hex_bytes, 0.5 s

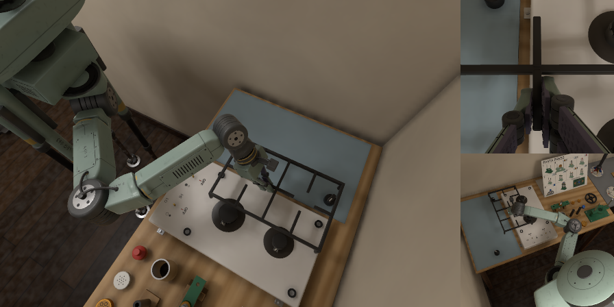R 95 739 269, 44 87 -24, -48 0 -88, 7. Base. Camera 835, -2 89 45, 100 2 0

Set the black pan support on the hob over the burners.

78ECAC7E480381F7E2FFF800800800
